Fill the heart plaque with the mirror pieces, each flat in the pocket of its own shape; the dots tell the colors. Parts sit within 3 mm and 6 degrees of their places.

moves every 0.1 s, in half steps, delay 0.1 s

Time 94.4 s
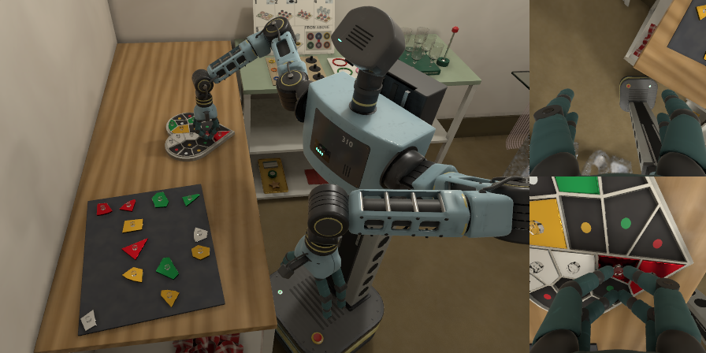C545 R453742550502600493596500527011t519488630i519515630m481507628r481493628e517651570 L530680356500600500441500581112t519566631i519434631m481434631r481566631e607619354

R504482500t500489500i500510500m500512501r500487501
R504474498t500485500i500515500m500518502r500482502
R502468494i500510500m500516502r500484502
R497464486t500494501m500511502r500489502
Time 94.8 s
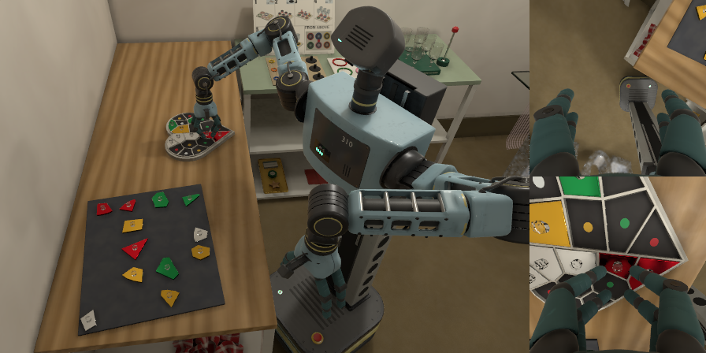C545 R453739550502600493596500527034t519475630i519526631m481520630r481480630e518650570 L530680356500600500441500581112t519566631i519434631m481434631r481566631e607619354

R490468465500502500500i500501500m500506501r500494501
R479476439
R467482404500504500500r500498500e446518493
R459488374500506500500e427524488
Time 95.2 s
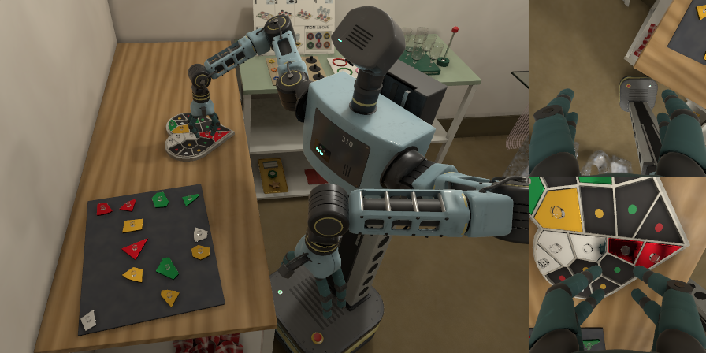C545 R450734541502600494597500525040t519472631i519528631m481528631r481472631e515650570 L530680356500600500441500581112t519566631i519434631m481434631r481566631e607619354

R452490353500506500500e403530477
R448494343498506500500e388538464
R446494339498506502500e384540452
R447496337498508502500e381544438
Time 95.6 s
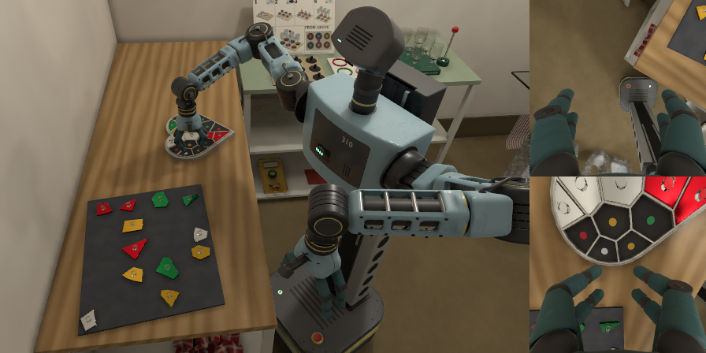C545 R440733515502600494598499522040t519472631i519528631m481528631r481472631e496656564 L530680356500600500441500581112t519566631i519434631m481434631r481566631e607619354

R449496337498508502500
R449498337498508502500
R448512341498506502500
R452528351500506502500
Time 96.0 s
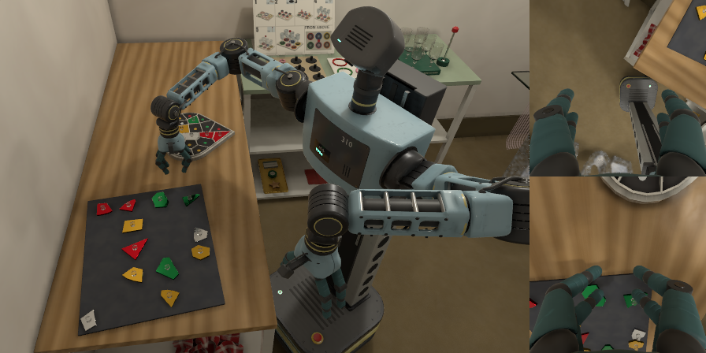C545 R432733490502600493598499518040t519472631i519528631m481528631r481472631e481662554 L530680356500600500441500581112t519566631i519434631m481434631r481566631e607619354

R459534374500506502500e429536398
R469530400
R479522435
R490516465498502502500
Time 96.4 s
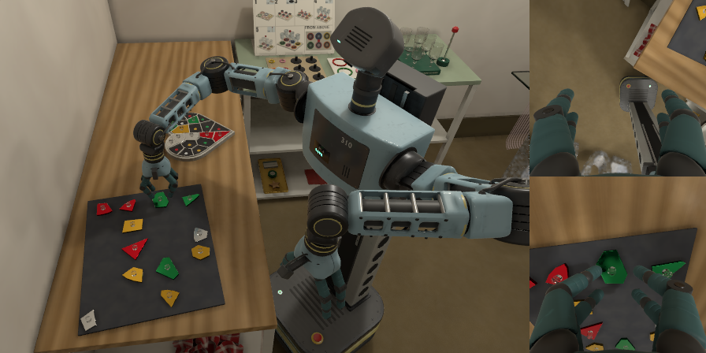C545 R424738467502600494599499515040t519472631i519528631m481528631r481472631e466670533 L530680356500600500441500581112t519566631i519434631m481434631r481566631e607620354

R495514488
R498510498
R500506500500500502500
hold
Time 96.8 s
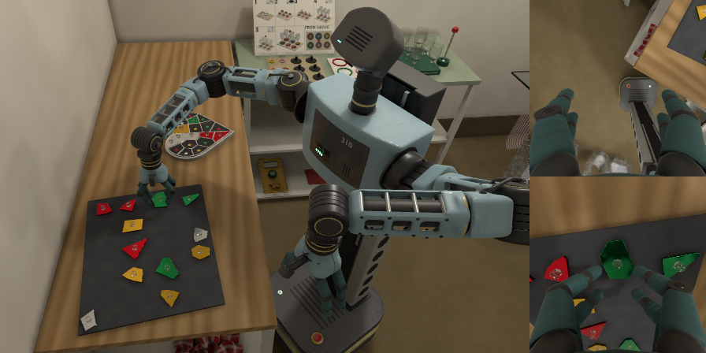C545 R423740466502600493599499514040t519472631i519528631m481528631r481472631e465671532 L530680356500600500441500581112t519566631i519434631m481434631r481566631e607620354

hold
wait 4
R502498502
hold
hold
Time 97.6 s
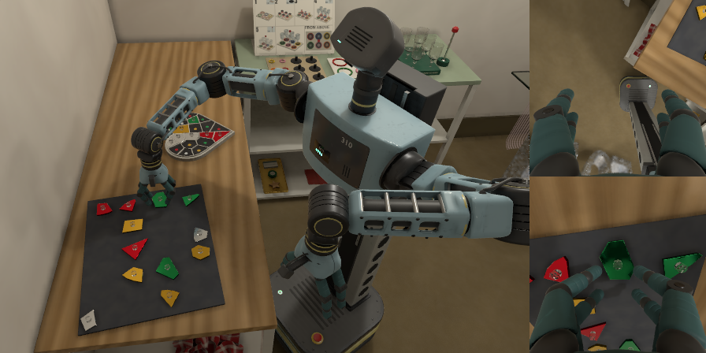C545 R423741466501600493599500514040t519472631i519528631m481528631r481472631e465671532 L530680356500600500441500581112t519566631i519434631m481434631r481566631e607620354

hold
R502514500t500507499i500495500m500495500r500506500
R502526500t500513499i500489500m500489500r500512500
R502526500t500512500i500489500m500489500
R502516502t500511500i500489500m500489500r500512500
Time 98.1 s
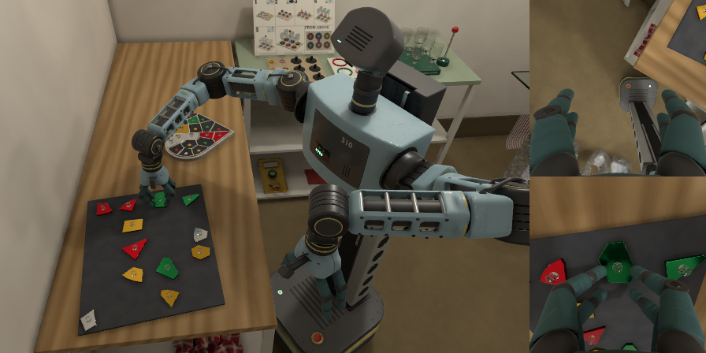C545 R423744466501600493599500514025t519480631i519522631m481522631r481479631e465672531 L530680356500600500441500581112t519566631i519434631m481434631r481566631e607620354

R502506502t500504500i500490500m500490500r500505500
Rt500505500i500496500m500496500r500505500
Rt499500500i500501500m500498500r500502500
Rt500505498i500494497m500495497r500507497
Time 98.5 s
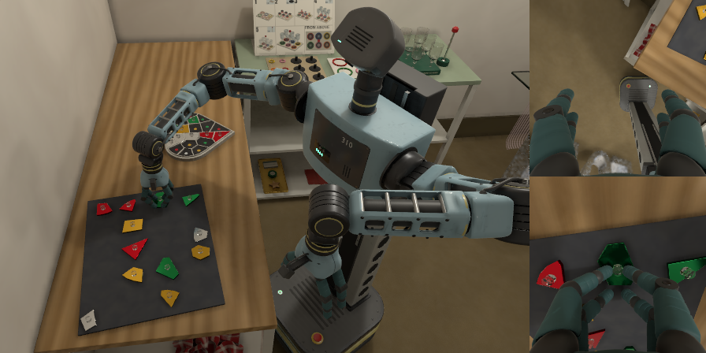C545 R423744466501600493599500514012t519486631i519514631m481512631r481487631e465672531 L530680356500600500441500581112t519566631i519434631m481434631r481566631e607620354

Rt500509496i500486494m500488494r500513494
Rt500512495i500481492m500483492r500517492
Rm500487494
Rt500512495
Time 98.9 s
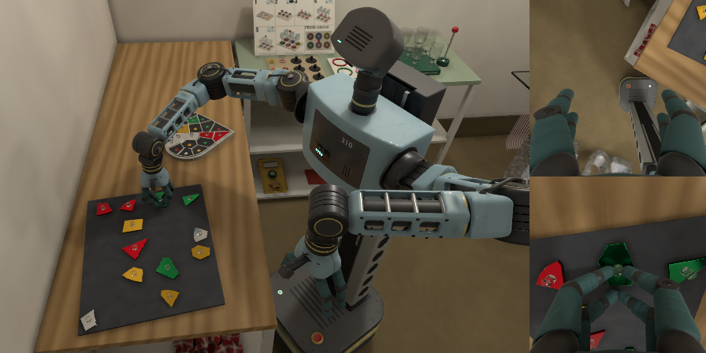C545 R423745466501600493599500514009t519488630i519513630m481506628r481494628e465672531 L530680356500600500441500581112t519566631i519434631m481434631r481566631e607620354

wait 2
R502494500
R502486502
R504460504
R507438512500496500500
R514428531500490500500
